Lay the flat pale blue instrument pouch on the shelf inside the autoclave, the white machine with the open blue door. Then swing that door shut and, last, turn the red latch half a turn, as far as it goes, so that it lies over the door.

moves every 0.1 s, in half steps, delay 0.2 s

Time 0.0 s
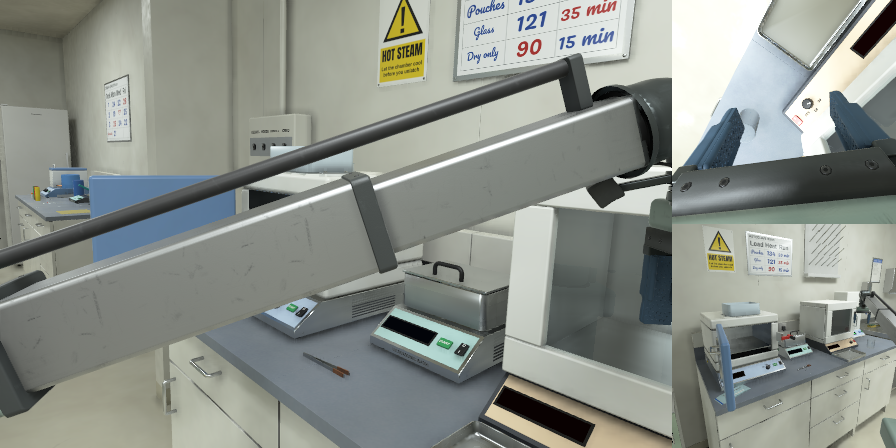C508 R587541353500600500507500600094e564492351

hold
R491502509500498498500
R475506523502492498500
R454510544504486497500
R438514558507482495500
R424514571507480493500
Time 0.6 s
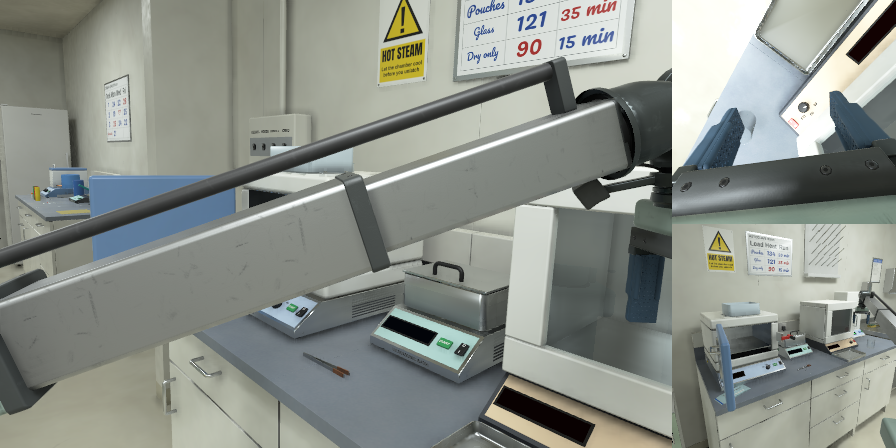C508 R584541357501600501504499600094e561492353

R419516576509476491500
R419516576509476491500
R417516580509476493500
R417514580509476493500
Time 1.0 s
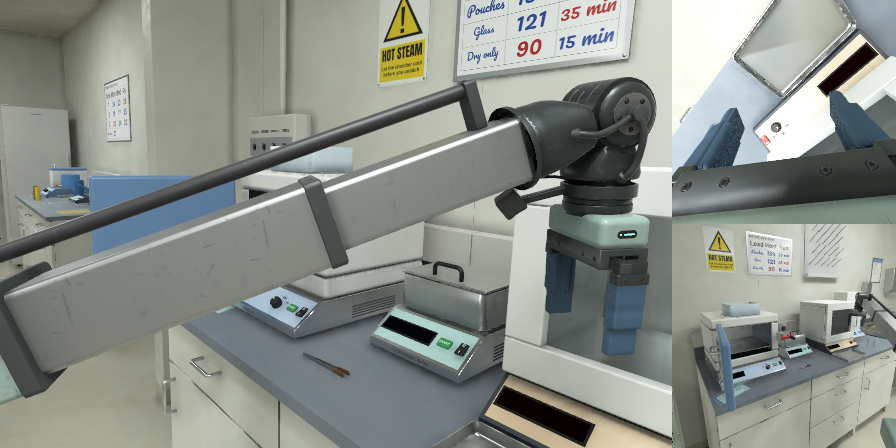C508 R569545371506600507488494599094e545496362

R419514578509476493500
R417516578509476493500
R417518578509476491500
R415516580509476491500
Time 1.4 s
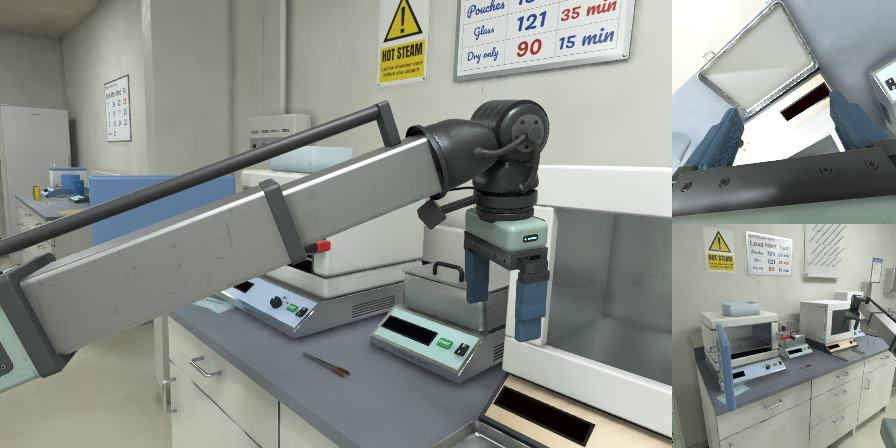C508 R552548387509599514471489595094e526500372

R417516578509478493500
R419516576509478493500
R415516580509476493500
R415516580509476493500
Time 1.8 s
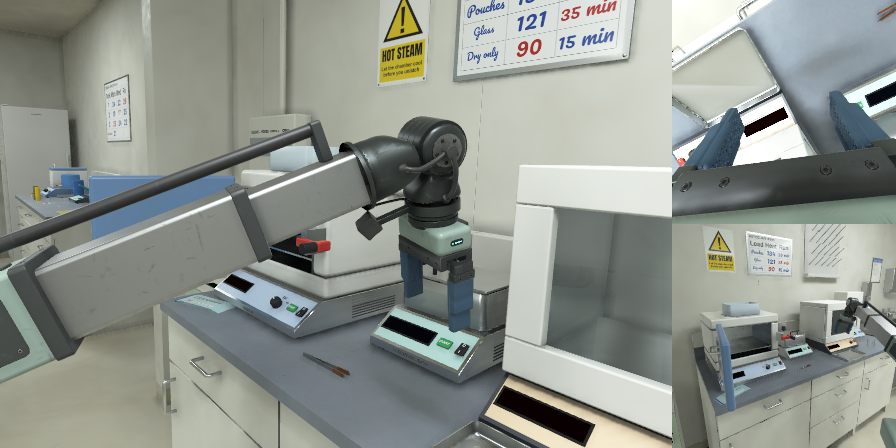C508 R535551403512597522455486588094e508504382

R419516578509476493500
R417516578509476491500
R415516580509476491500
R413516579509476493500
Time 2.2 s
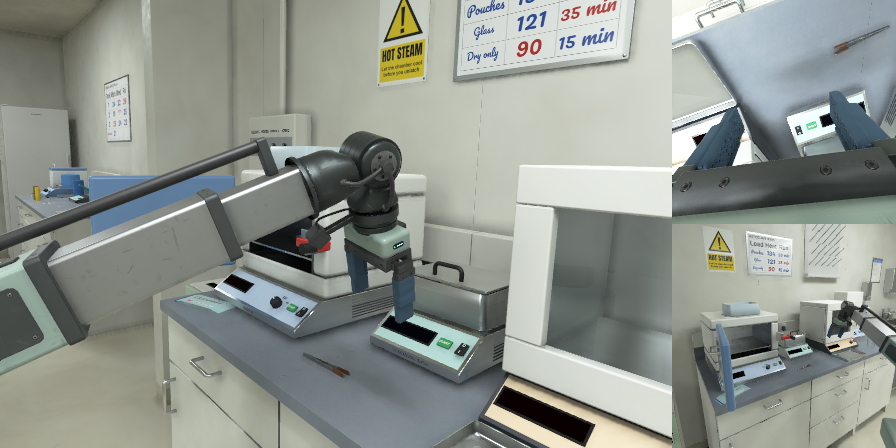C508 R518554419513595530440484579094e491509391

R415516580509476493500
R415516578509476493500
R417514578509476493500
R417514578509476493500
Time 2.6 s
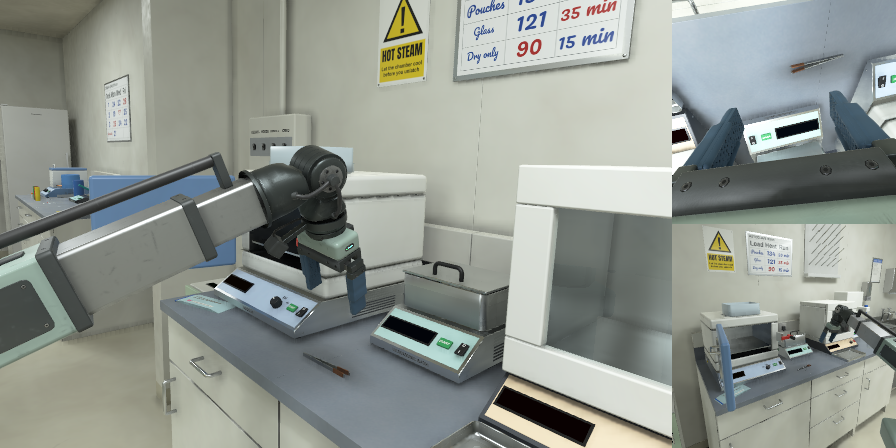C508 R500558435513592537427483566094e475513401

R417514578509476493500
R415516578509476491500
R415514576509476491500
R413514579509476493500
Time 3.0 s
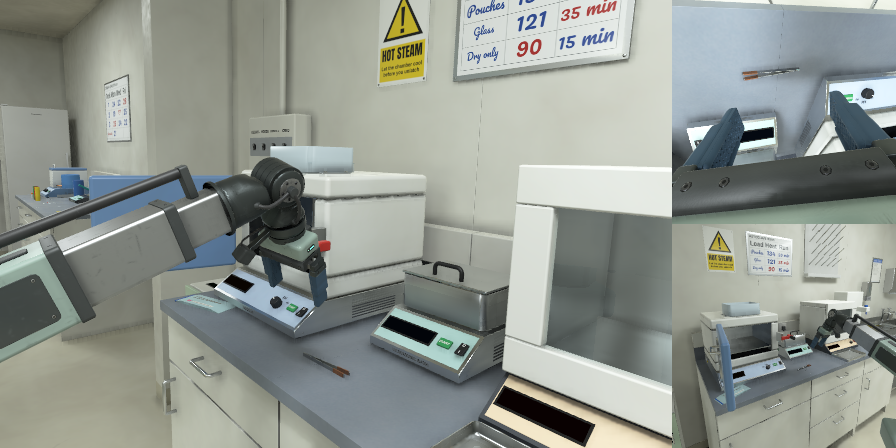C508 R483561451511589545416484552094e460518410

R417514576509476493500
R415516578509476493500
R413516577509476493500
R415514578509476493500
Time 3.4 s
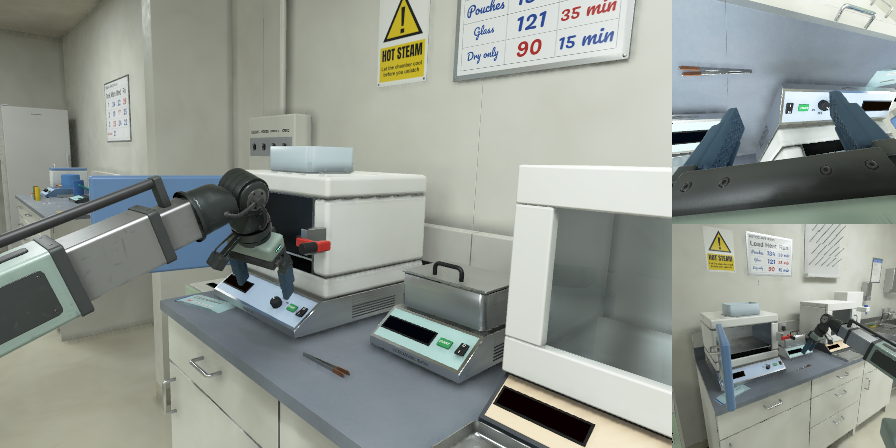C508 R465564467508585552408487536094e446522420

R417514576509476493500
R415516578509476493500
R413516577509476491500
R413514577509476491500
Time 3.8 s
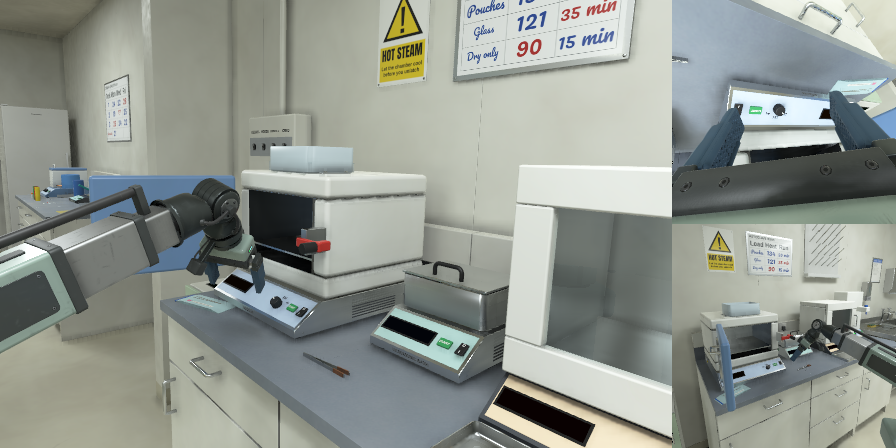C508 R450567481503582557403490521094e433527430

R413514577509476493500
R415514576509476493500
R418514572509476493500
R431512562507480495500
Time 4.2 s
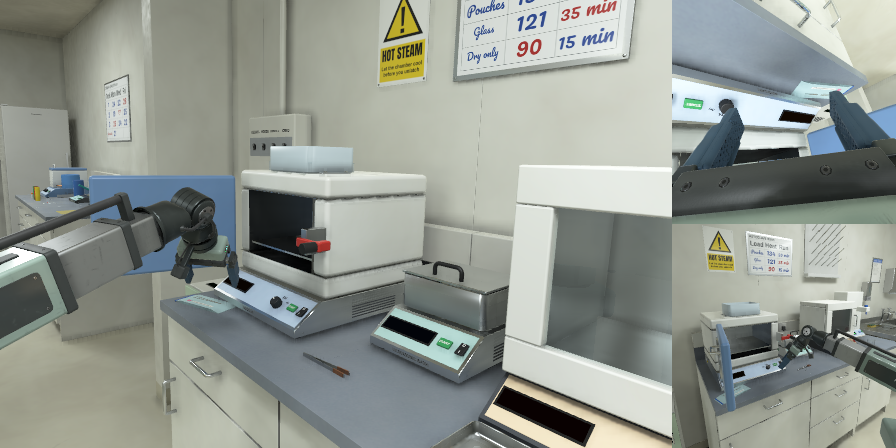C508 R430570499497578562400495502094e421531441

R445510549504484497500
R468506528504492497500
R484502512502496498500
hold
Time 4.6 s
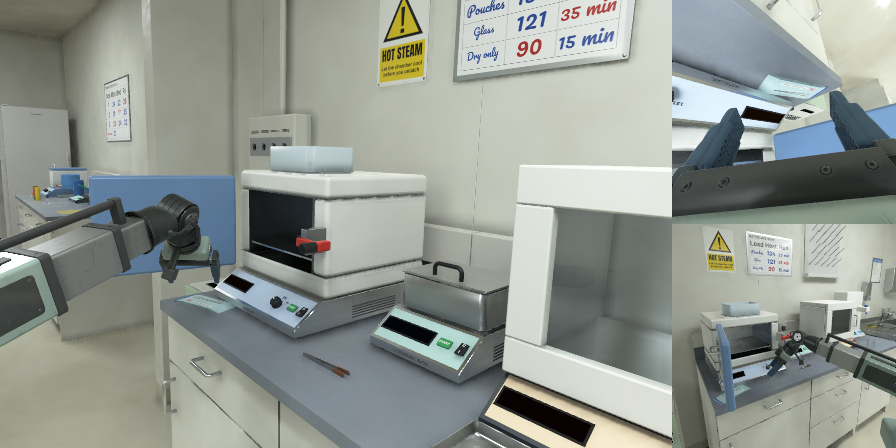C508 R417573511492576565401500489094e411535451

hold
R500500502
R496508518502492502500
R491516537504484503500
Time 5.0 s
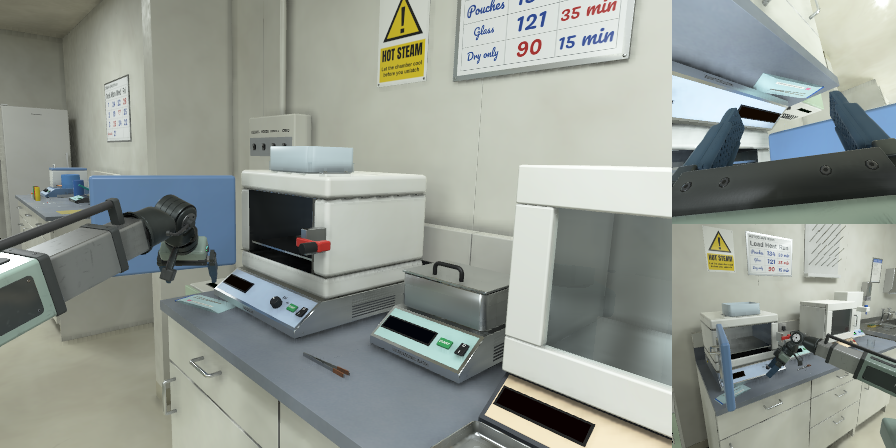C508 R416573512492575565401500488094e410535452

R486526563506476503500
R482532576506470503500
R478538590508464503500
R476538592508462503500
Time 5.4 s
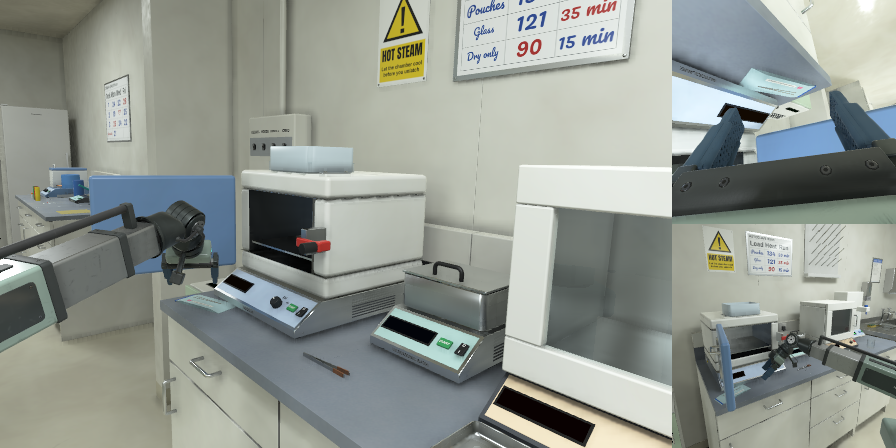C508 R413577521483573566403499476094e412538459

R476538592508464503500
R476540590508464503500
R475544585508468503500
R476544576506474503500
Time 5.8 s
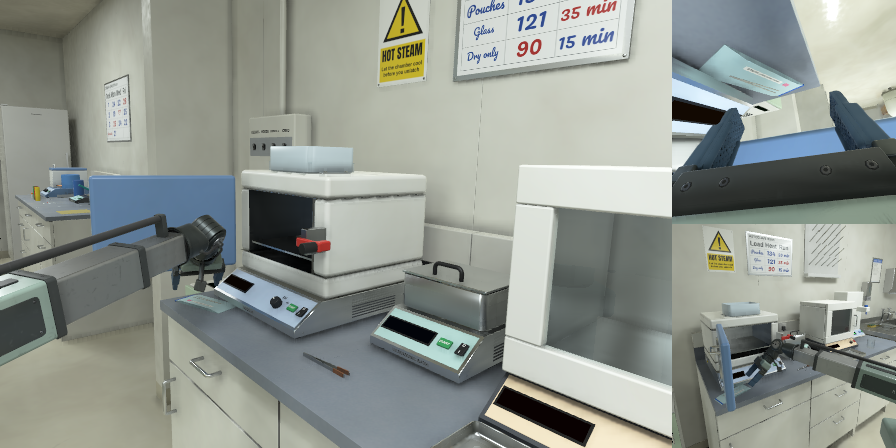C508 R408584540464569563413499451094e418546478

R477544568504480503500
R478542558504486503500
R482538546502492502500
R488528531502496500500
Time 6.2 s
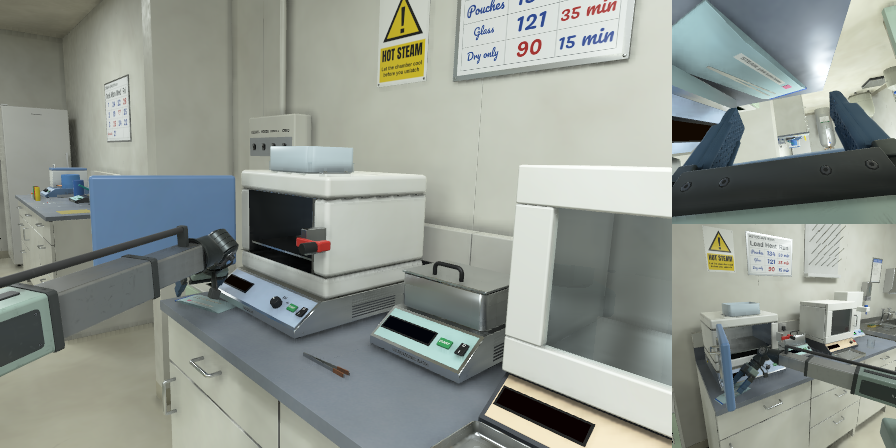C508 R403593555452566558423500436094e422556497

R494514517
R497506506500498500500
hold
R500500500
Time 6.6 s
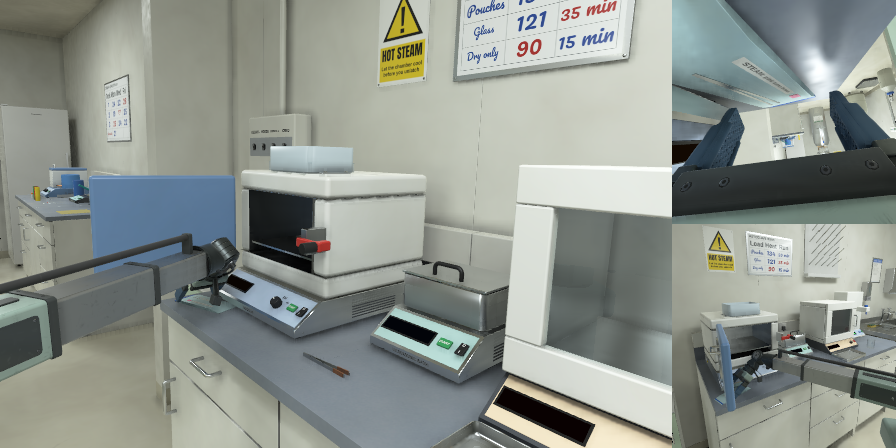C508 R401598561450565557425500434094e421562505

hold
R499502504
R499506508
R498508512
R497508510
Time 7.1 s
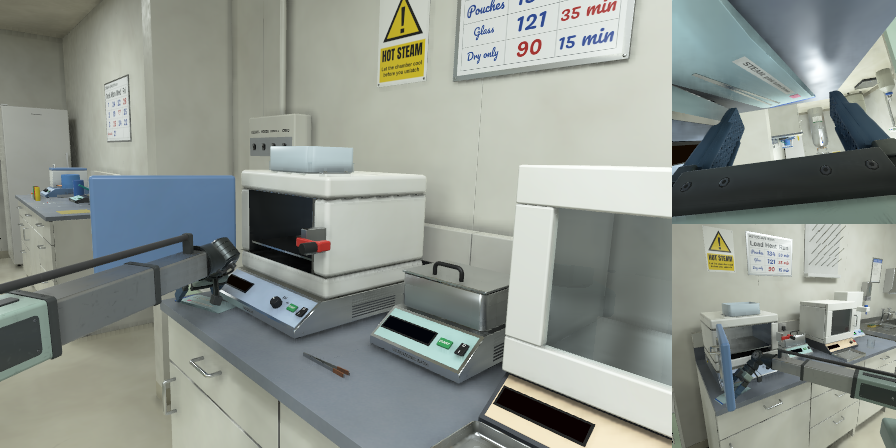C508 R401599561450566556425500434094e421562505

R495506507
R493506507
R493506509
R495508507
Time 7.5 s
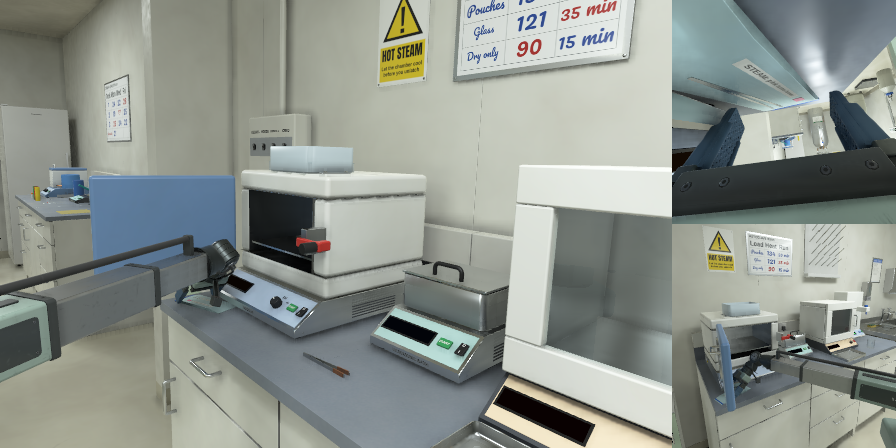C508 R400600563450566556425500434094e420563507

R495508505
R498508502
R500506500
R500508500
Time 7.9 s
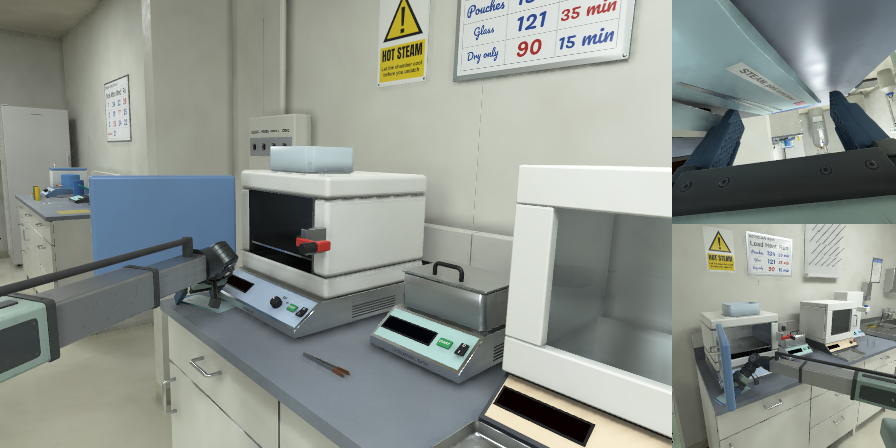C508 R399602564450566556425500434094e419565508

R500500500
hold
hold
hold
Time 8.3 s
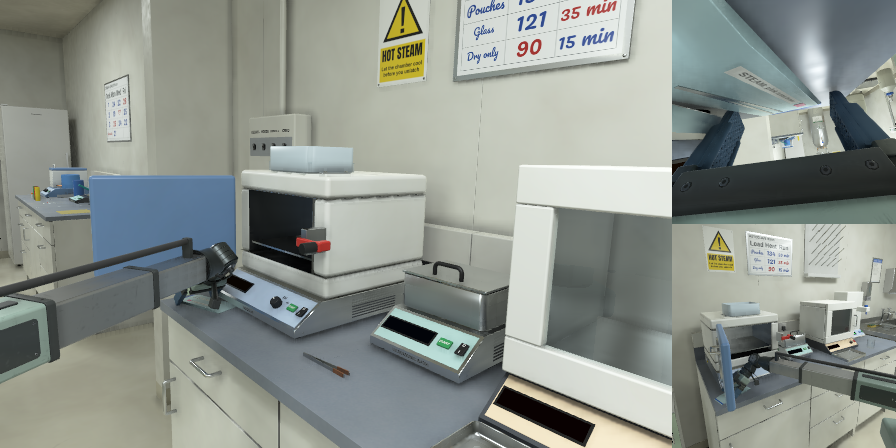C508 R399602564450565557425500434094e419565508

hold
hold
R500500500500500500464
hold
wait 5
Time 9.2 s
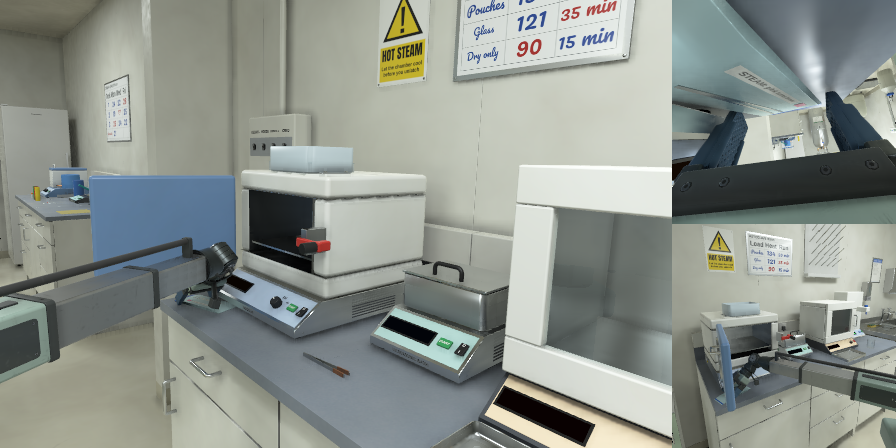C508 R399602565450566557425500434083e419565509

hold
R498502498500504498497
hold
hold
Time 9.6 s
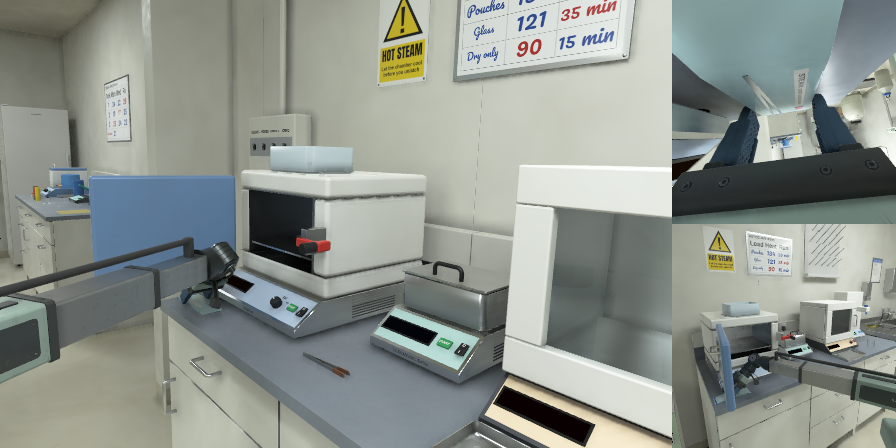C508 R399602565449565556426500433059e420565509

hold
hold
R500502502500500500500
R500502502500500500490
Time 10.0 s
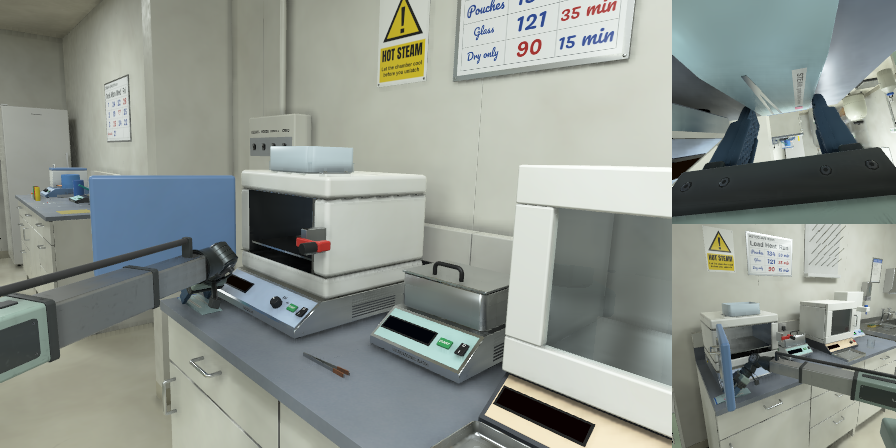C508 R399602564450566557425500434059e419565508

R500502502500500500490
R500502500500500500503
hold
hold
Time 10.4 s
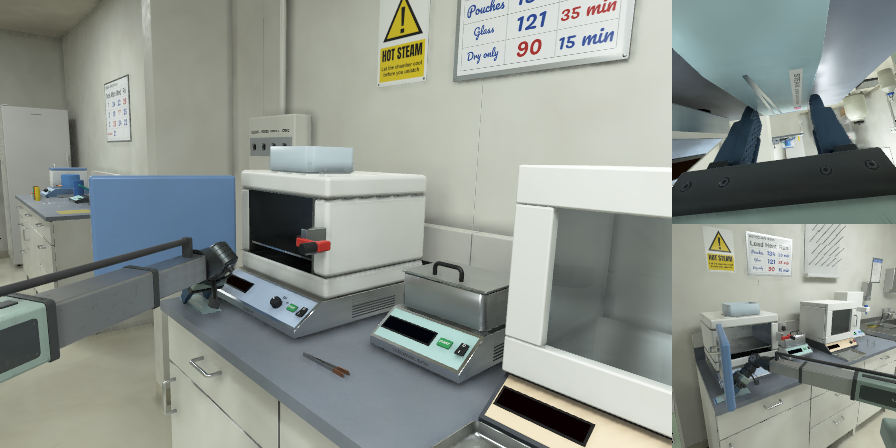C508 R399602564450566557425500434053e419565508

hold
R500500500
R500500500500500500527
hold
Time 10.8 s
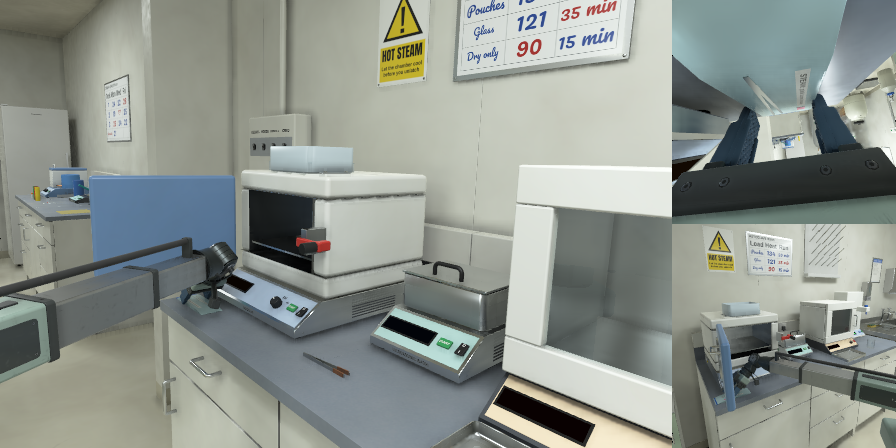C508 R399602564450566557425500434059e419565508

hold
hold
R502500498
R510496487
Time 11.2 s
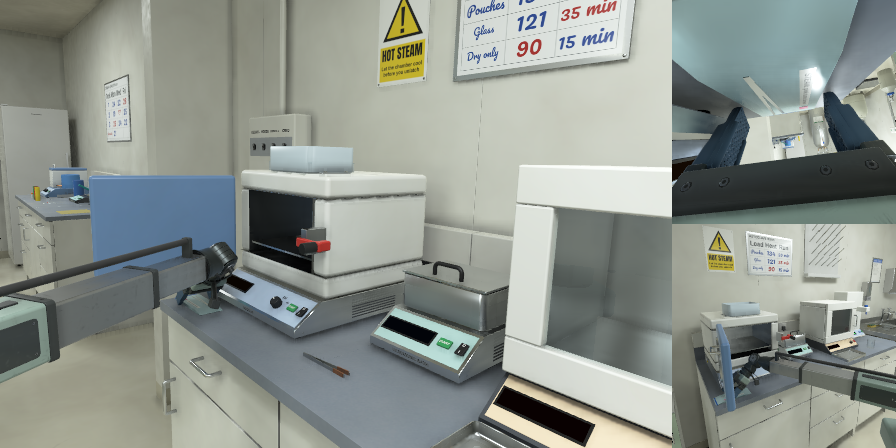C508 R399602564450566557425500434086e419565508

R521492475
R534492458498500498500
R543496447496502497500
R546498443496502497500
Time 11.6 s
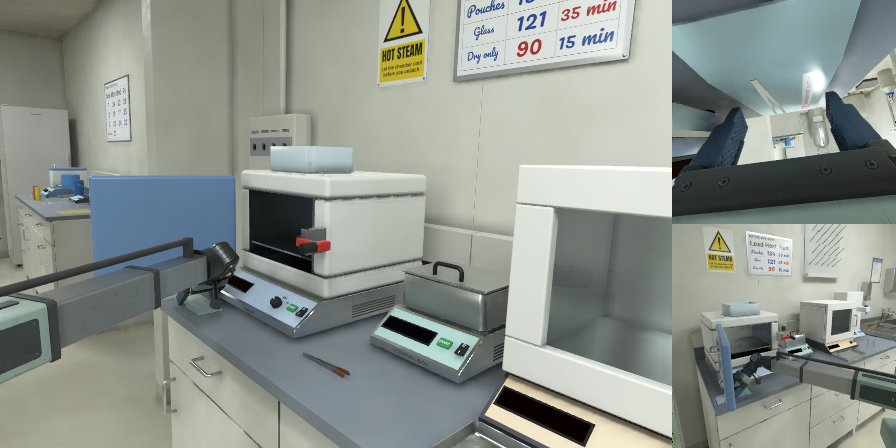C508 R401601562450566557425500434086e421564506

R543500447497502496500
R536502456497502496500
R526502469496502497500
R512502485
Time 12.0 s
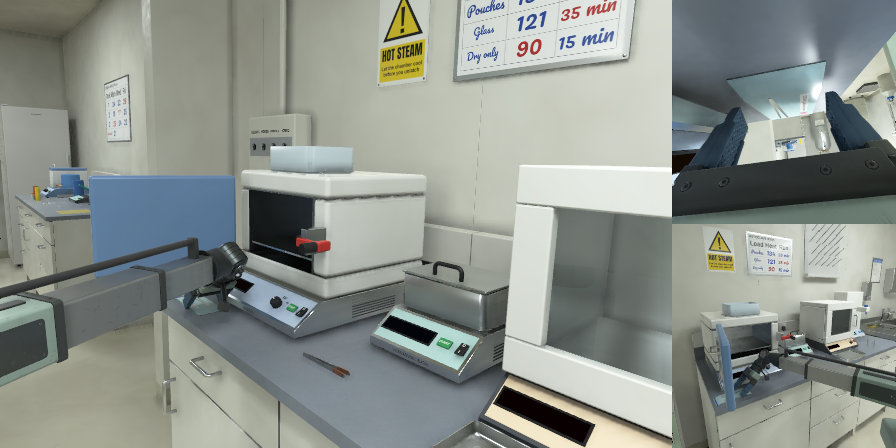C508 R410601551452568556424500435086e427562496

R505500495
hold
hold
R496506501500498500500
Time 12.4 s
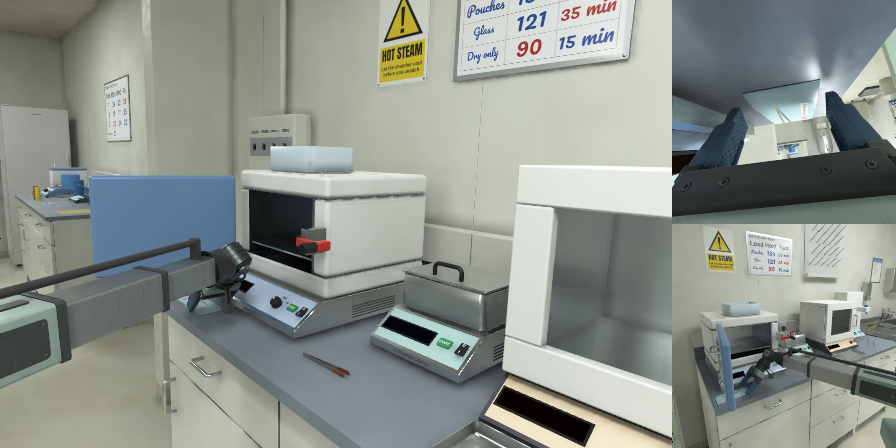C508 R413601547453569555424500436086e430562493

R494510501500496500471
R494508501500496500500
R498502500
hold
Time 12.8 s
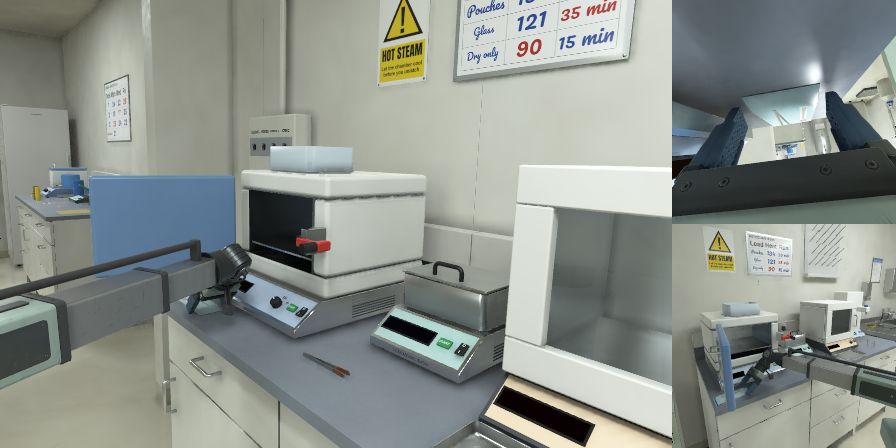C508 R413602547453569554425500434086e429563493

hold
hold
hold
hold
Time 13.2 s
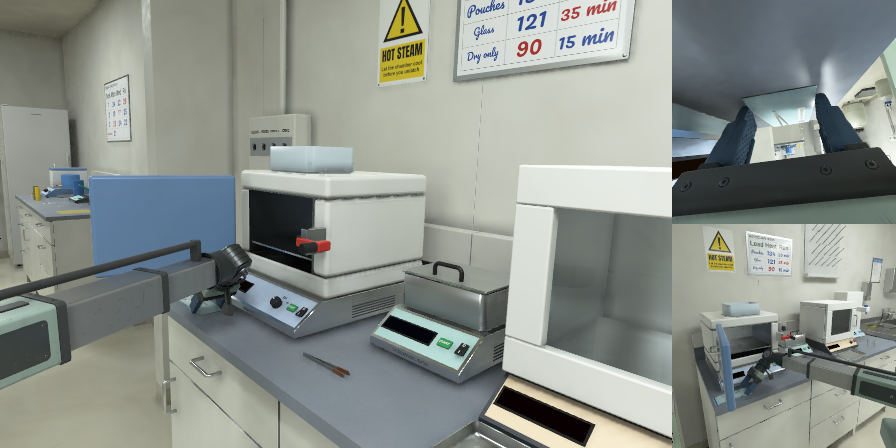C508 R413602547452569554425500434063e429563493

hold
R506492483500506500500
R513480463500514500500
R520466440500524500500
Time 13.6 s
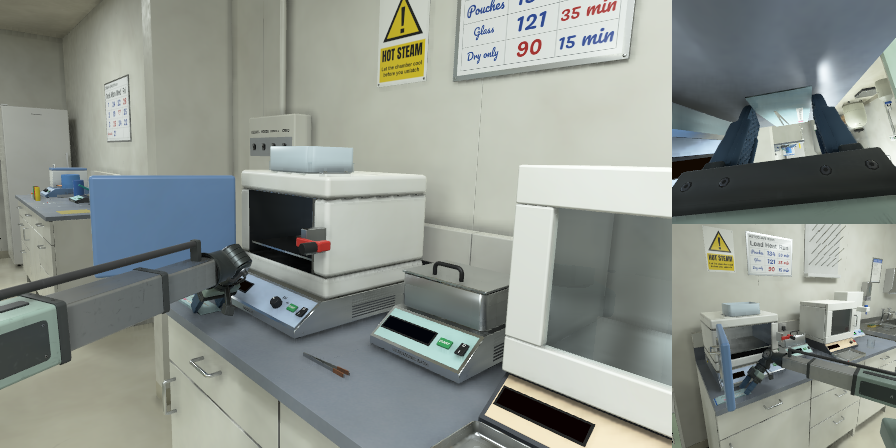C508 R413602547452569554425500434059e430563493

R525460431500530500500
R526454425500536500500
R525454431500538500500
R522454438500538500500
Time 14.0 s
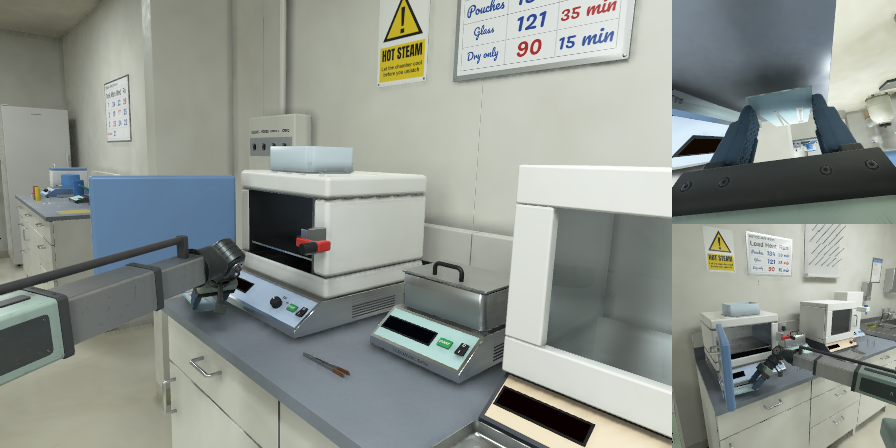C508 R417595535463569562414500448059e428558479

R520456452500536500500
R515458464500538500500
R513458476500538500500
R508460487500538500500
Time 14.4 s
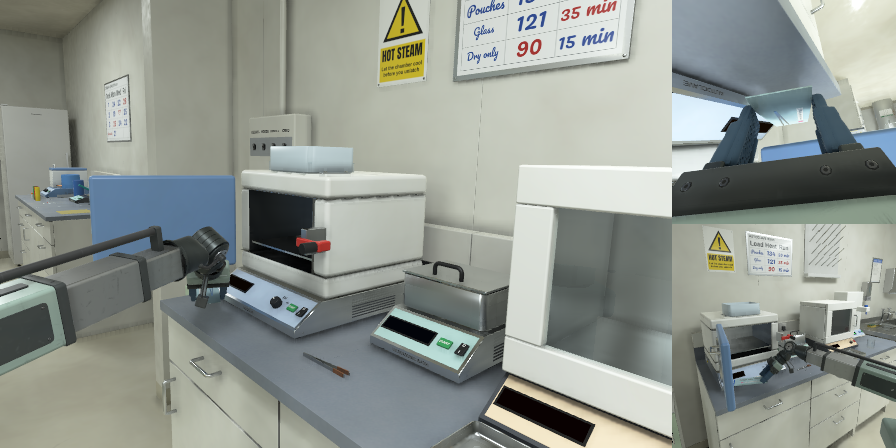C508 R421587524478569568405500470059e422550462

R507462495500536498500
R502464500500538498500
R504464501502538500500
R504464501502538500500
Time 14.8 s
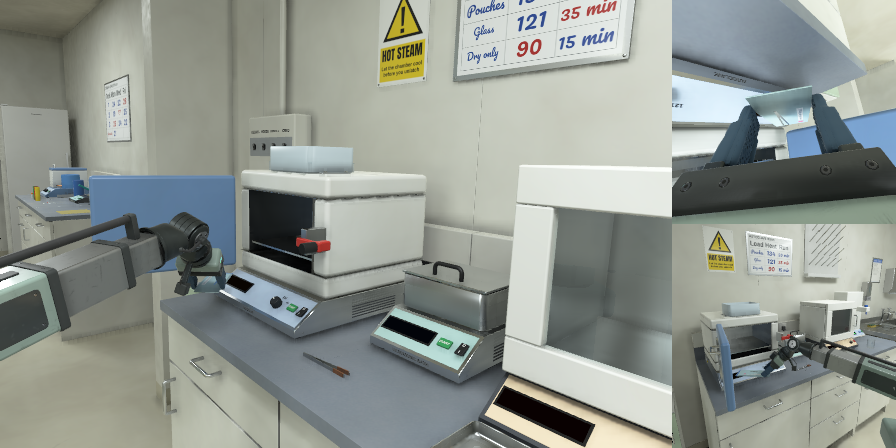C508 R423578520500570572400500499059e414543457

R504464501500536500500
R502464500500536500500
R502464500500538500500
R502464498500538500500
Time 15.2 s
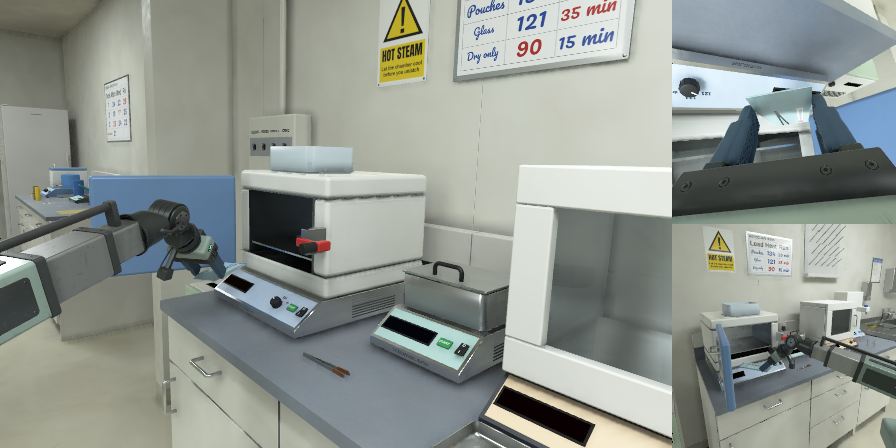C508 R424570520519569570403500526059e405537457

R502464498500538500500
R503464496500538500500
R503464496500536500500
R503464496500536500500
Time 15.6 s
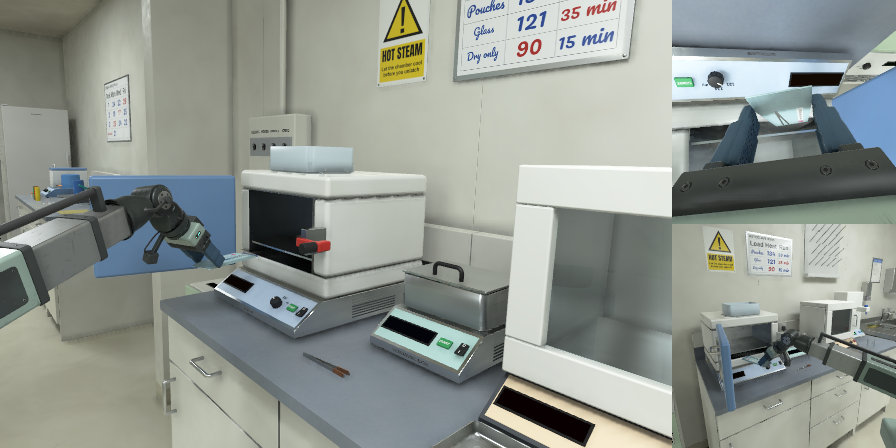C508 R424564520534569563412500548059e397531461

R502468498500534500500
R502472498500528500500
R500480498500520500500
R500490498500512500500
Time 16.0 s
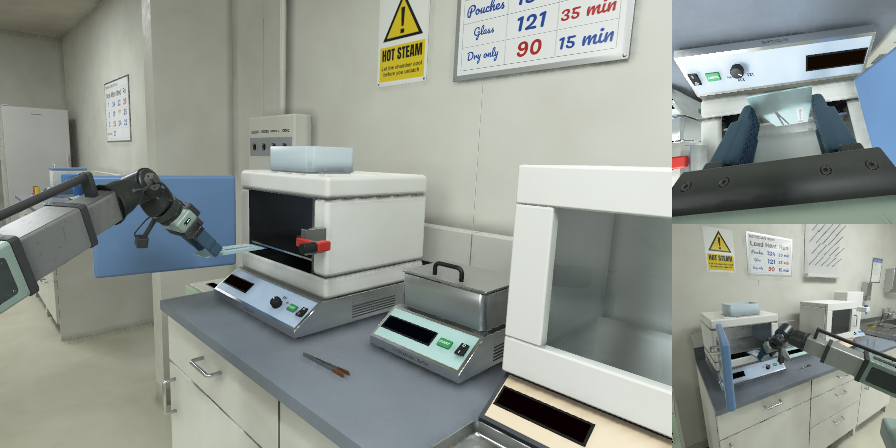C508 R425556519550570551429500570059e391524466

hold
hold
hold
R516502514
R532504530
